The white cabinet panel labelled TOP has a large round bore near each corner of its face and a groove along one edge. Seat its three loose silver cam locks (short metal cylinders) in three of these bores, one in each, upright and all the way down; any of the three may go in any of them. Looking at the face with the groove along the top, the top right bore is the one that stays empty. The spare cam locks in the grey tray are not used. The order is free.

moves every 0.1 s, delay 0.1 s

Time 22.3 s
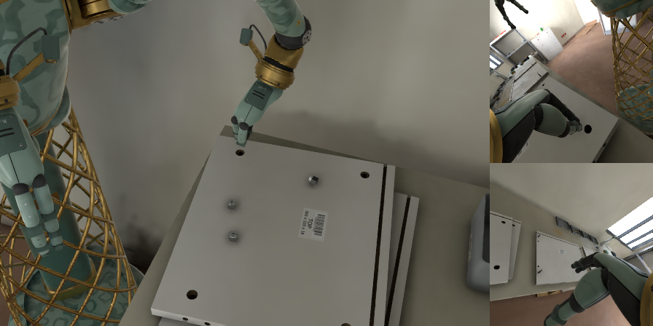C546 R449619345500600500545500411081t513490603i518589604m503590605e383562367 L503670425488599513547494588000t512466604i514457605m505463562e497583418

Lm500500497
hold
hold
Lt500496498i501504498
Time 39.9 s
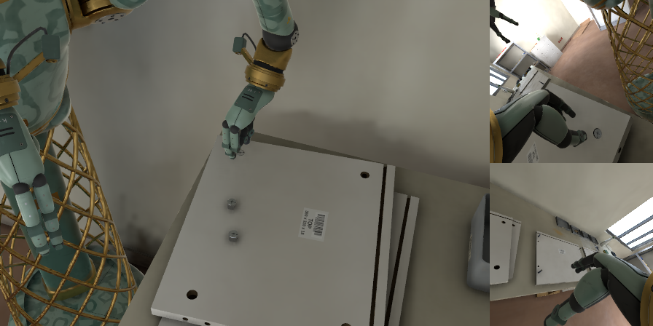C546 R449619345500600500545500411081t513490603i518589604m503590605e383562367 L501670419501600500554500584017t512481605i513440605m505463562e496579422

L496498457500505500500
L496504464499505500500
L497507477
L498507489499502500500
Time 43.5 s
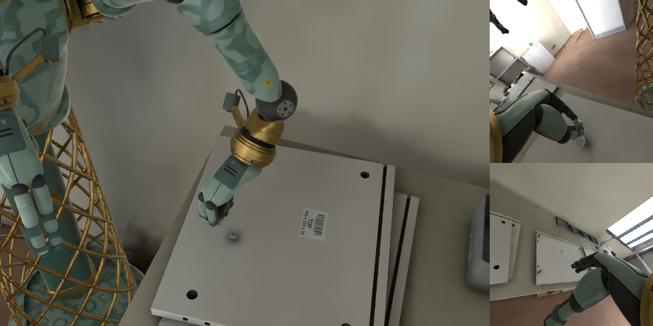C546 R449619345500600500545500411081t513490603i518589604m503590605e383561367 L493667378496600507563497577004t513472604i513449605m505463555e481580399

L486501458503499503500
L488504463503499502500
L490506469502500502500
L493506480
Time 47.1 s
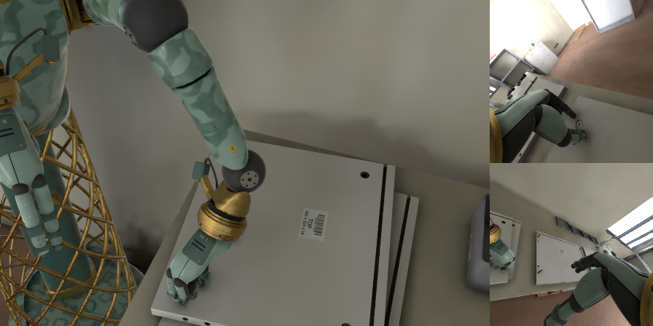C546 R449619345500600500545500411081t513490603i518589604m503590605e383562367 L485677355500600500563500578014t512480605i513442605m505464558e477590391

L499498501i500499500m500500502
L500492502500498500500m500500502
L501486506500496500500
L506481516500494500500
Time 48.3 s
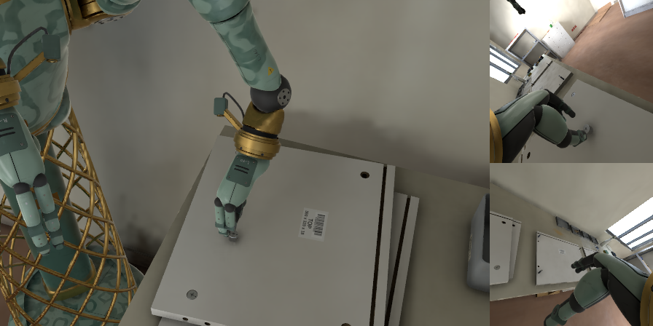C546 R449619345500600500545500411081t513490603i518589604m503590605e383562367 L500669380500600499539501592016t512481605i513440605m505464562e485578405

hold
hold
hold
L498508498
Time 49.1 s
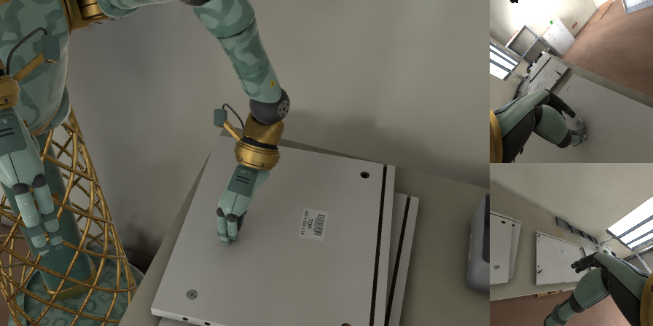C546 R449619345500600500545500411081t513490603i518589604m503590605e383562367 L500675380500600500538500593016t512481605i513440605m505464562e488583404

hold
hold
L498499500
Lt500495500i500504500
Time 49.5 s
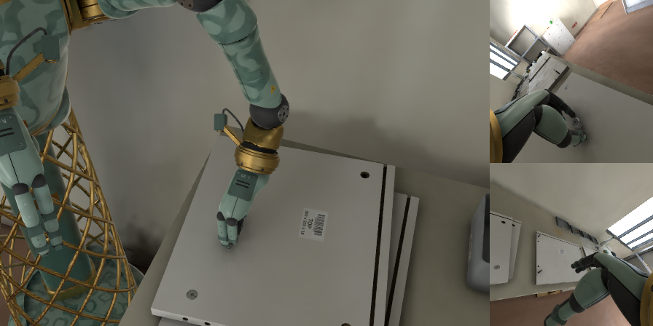C546 R449619345500600500545500411081t513490603i518589604m503590605e383562367 L500677380500600500537500593016t512481605i513440605m505464562e488584403

Lt500494500i500505500
Li500505500
Lt500495500i500505500
Lt500495500i500505500
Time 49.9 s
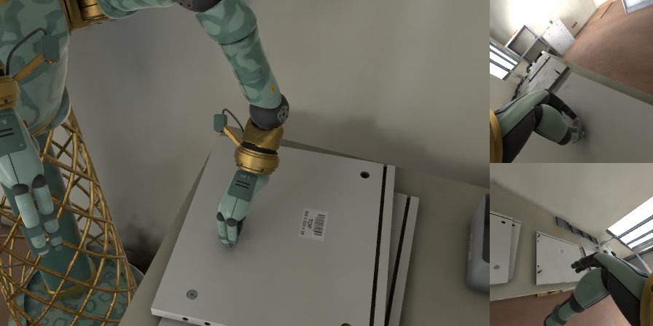C546 R449619345500600500545500411081t513490603i518589604m503590605e383562367 L500677380500600500538500593009t512476605i513445605m505464562e488584403

Lt500495500i500505500
Lt500495500i500506500
Lt500497499i500503499
Lt501493497i501507497m500500498
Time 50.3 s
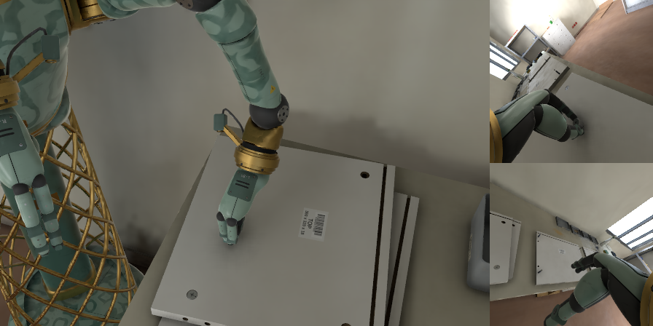C546 R449619345500600500545500411081t513490603i518589604m503590605e383562367 L500676380500600500537500593004t512472605i513448606m505464562e488584403

Lm500500497
Lt501491498i501508498
L499496502500498500500m500500497
L501492503500496501500m500500497
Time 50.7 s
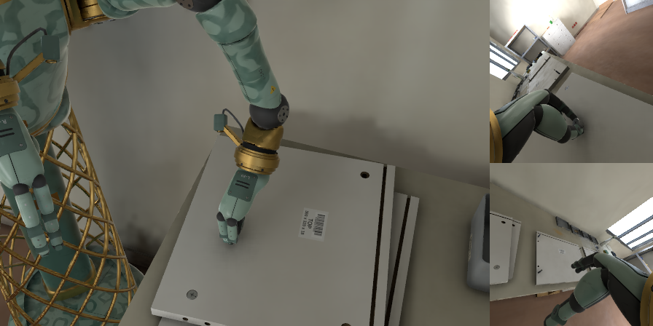C546 R449619345500600500545500411081t513490603i518589604m503590605e383562367 L500676380500600500537500593003t513472604i513449605m505464560e488584403

L508488507499494501500
L517485512499491502500m500500497
L527485518500487503500
L535488522500484503500
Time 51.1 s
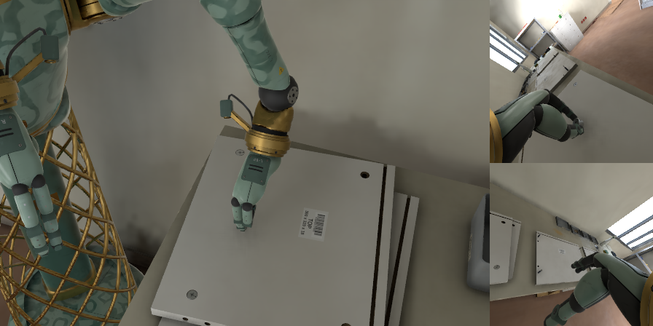C546 R449619345500600500545500411081t513490603i518589604m503590605e383562367 L506671384497600499526501597003t513471605i513449606m505464556e489581407

L538491524500483503500m500499498
L538493525500483503500
L538495525500483502500
L538497525500483502500e516513518
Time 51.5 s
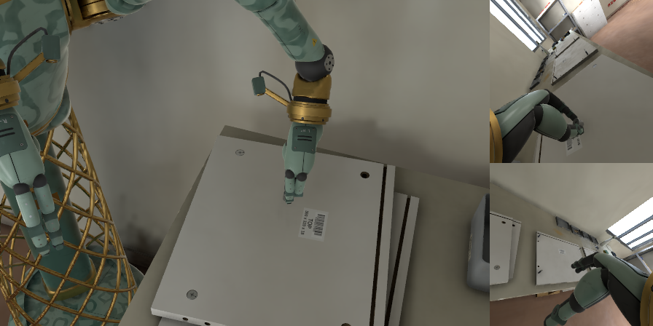C546 R449619345500600500545500411081t513490603i518589604m503590605e383562367 L523667394492600498500502600003t513471605i513449606m505463554e494582413

L538499525500482503500
L538500525500482503500
L538501525500483502500
L537502524499483502500
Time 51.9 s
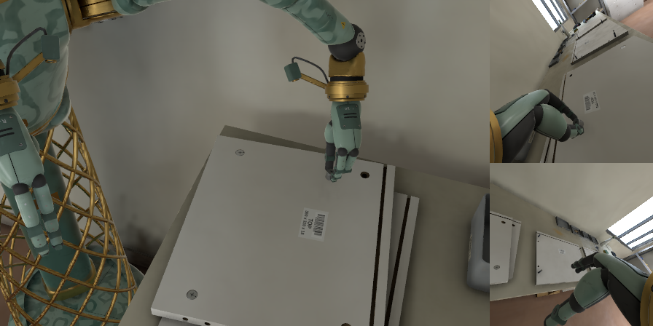C546 R449619345500600500545500411081t513490603i518589604m503590605e383561367 L541667405488599495474502596003t513471605i513449606m505462554e501589421

L533504522499485502500
L528505518500487502500
L518505512500490501500
L509505506500494500500
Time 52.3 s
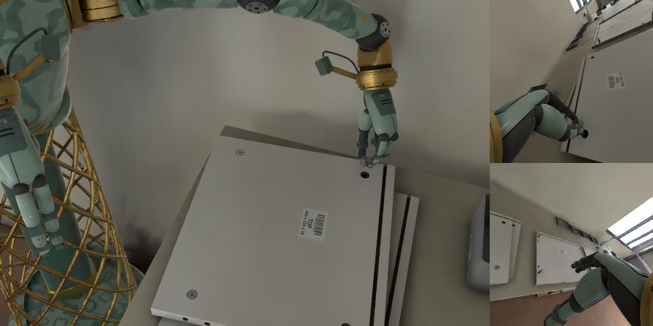C546 R449619345500600500545500411081t513490603i518589604m503590605e383561367 L555669414484598492454500589003t513471605i513449606m505462554e506600429

L502503502
hold
hold
L497498500500500499500
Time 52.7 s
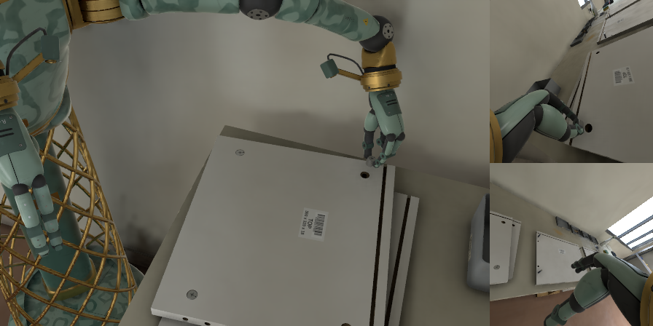C546 R449619345500600500545500411081t513490603i518589604m503590605e382561367 L557670415485598491451500587003t513471605i513449606m505462554e506604431

hold
hold
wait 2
L496499500
L495499500
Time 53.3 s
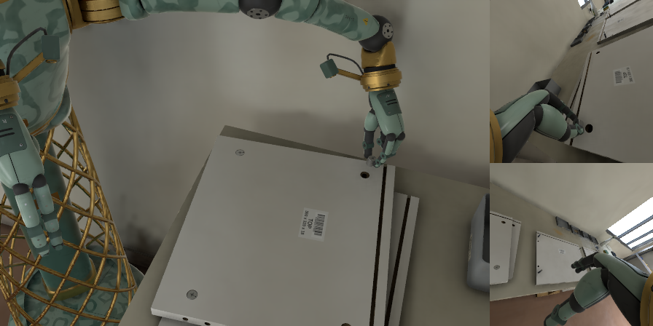C546 R449619345500600500545500411081t513490603i518589604m503590605e383561367 L557670415485599491451501587003t513471605i513449606m505462554e506603431

hold
hold
hold
L495507500
L494514499
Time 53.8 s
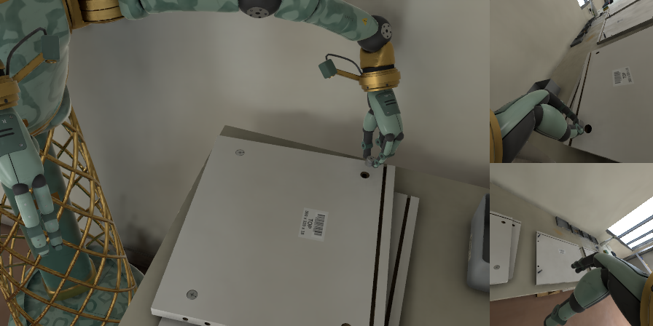C546 R449619345500600500545500411081t513490603i518589604m503590605e383561367 L557670415485599491451501587003t513471605i513449606m505462554e506603431

L495513500
L496508500
L497504500
L497502501
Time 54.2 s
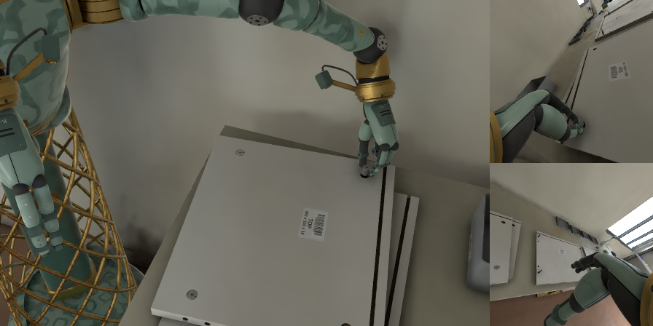C546 R449619345500600500545500411081t513490603i518589604m503590605e383561367 L556676415485599491451500587003t513471605i513449606m505462554e507606431

L498501502
L499500502
hold
L497500500500500499500
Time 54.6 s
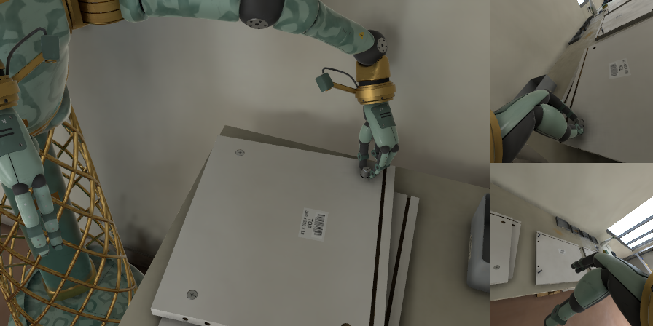C546 R449619345500600500545500411081t513490603i518589604m503590605e383561367 L556677415485599491451501587003t513471605i513449606m505462554e507608431

L496500499502500496500
L495500499505500492500
L494499498506500490500
L494499499506500491500
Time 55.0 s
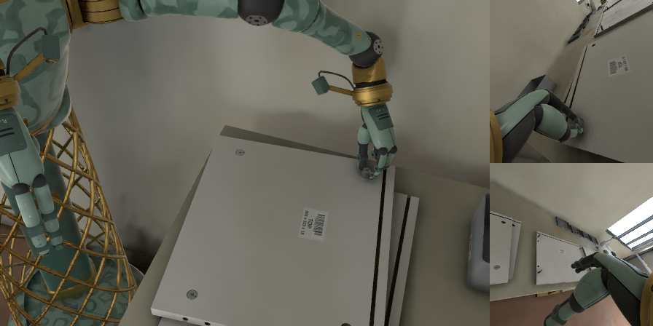C546 R449619345500600500545500411081t513490603i518589604m503590605e383561367 L556677415492599494451501587003t513471605i513449606m505462554e506604429

L496499500504500495500e498492497
hold
hold
hold
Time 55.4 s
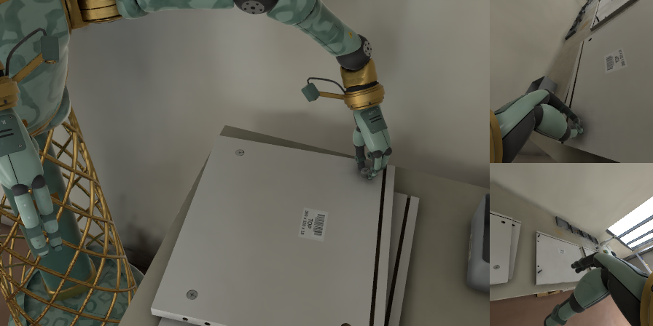C546 R449619345500600500545500411081t513490603i518589604m503590605e383562367 L555677414500600500450500587003t513471605i513449606m505462554e505599427

hold
hold
hold
L498500500
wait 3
Lt500496499i501504499
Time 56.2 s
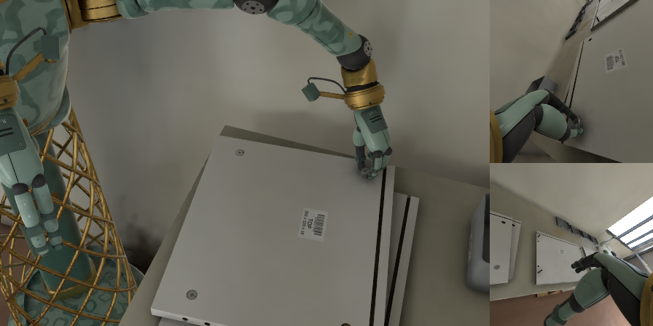C546 R449619345500600500545500411081t513490603i518589604m503590605e383562367 L555677414500600500451500587003t513471605i513449606m505462554e505599427

Lt500499500i500500501
Lt500502500i500498500
Lt500503500i499497500
Lt500504499i499496499
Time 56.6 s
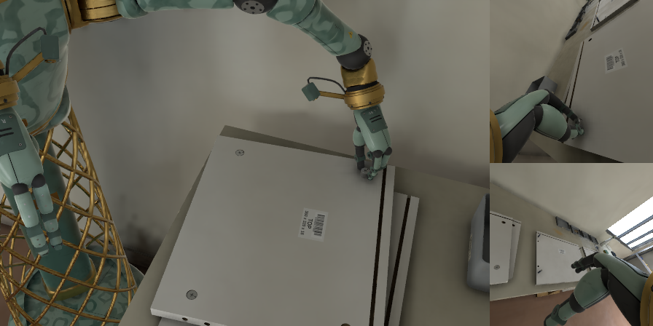C546 R449619345500600500545500411081t513490603i518589604m503590605e383562367 L555677414500600500451500587005t513473605i513448606m505463554e505599427

Lt500508499i499492499m500500502
Lt500516499i500483499m500502503
Lt500512500i500483499m500502504
Lt500507500i501486499m500500505
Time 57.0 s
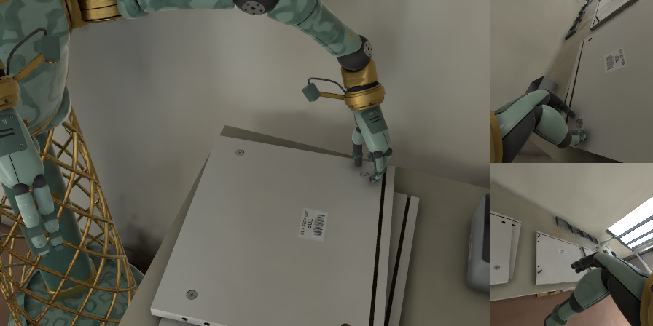C546 R449619345500600500545500411081t513490603i518589604m503590605e383562367 L555677414500600500451500587021t513484604i512437605m505464556e505599427

Lt500501500i501494500m500499505
L498495501i500503501
L498490501i499506501
L496482503m500500501
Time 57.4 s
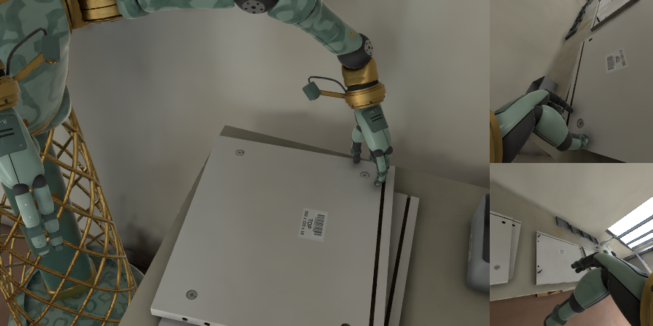C546 R449619345500600500545500411081t513490603i518589604m503590605e383561367 L555676415500600500451500587028t513487604i513430605m505463562e505599427

L494473506i500503500
L492466509
L490463513
L491465513
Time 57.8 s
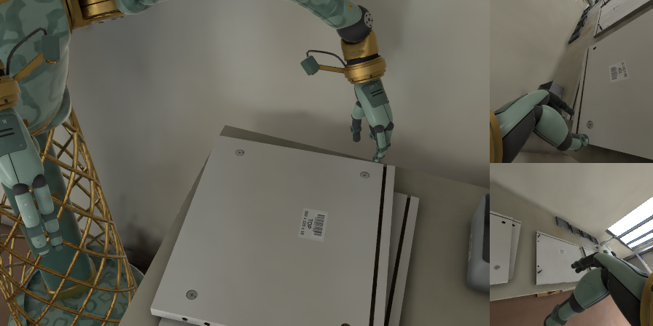C546 R449619345500600500545500411081t513490603i518589604m503590605e383561367 L554664417500600500451500587026t513487604i513434605m505463562e503590426

L493472509
L496483505500500500500
L498493502
hold
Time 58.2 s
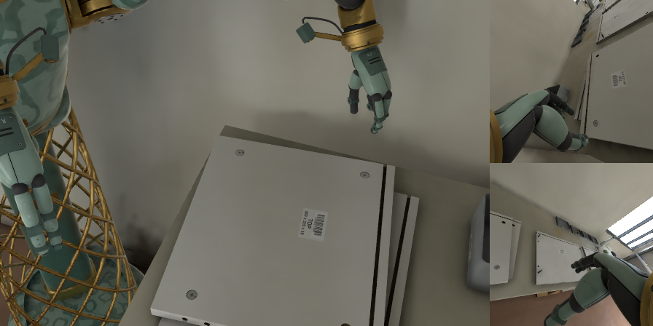C546 R449619345500600500545500411081t513490603i518589604m503590605e383562367 L552653421500600500450500587026t513487604i513434605m505463562e499582426

hold
hold
hold
hold
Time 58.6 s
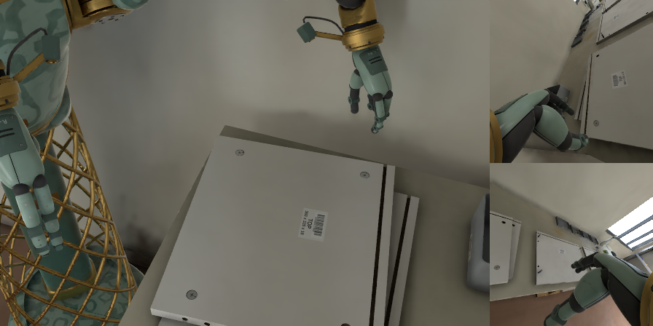C546 R449619345500600500545500411081t513490603i518589604m503590605e383562367 L552653421500600500450500587026t513487604i513434605m505463562e499582426

hold
hold
hold
hold
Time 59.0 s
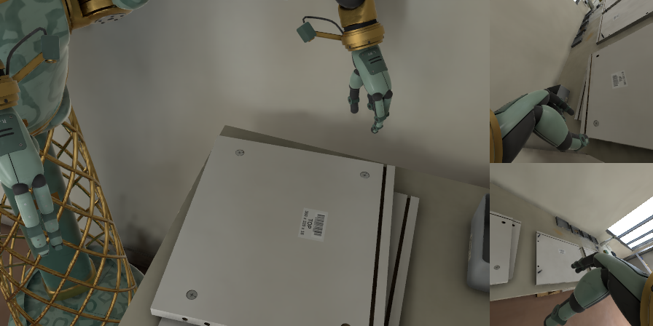C546 R449619345500600500545500411081t513490603i518589604m503590605e383561367 L552653421500600500450500587026t513487604i513434605m505463562e499582426

hold
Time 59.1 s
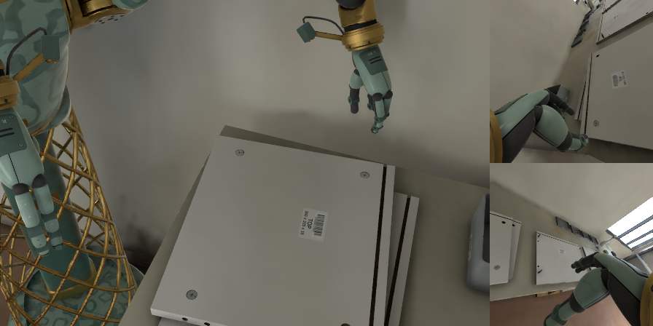C546 R449619345500600500545500411081t513490603i518589604m503590605e383562367 L552653421500600500450500587026t513487604i513434605m505463562e499582426

hold
hold
hold
hold
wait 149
done
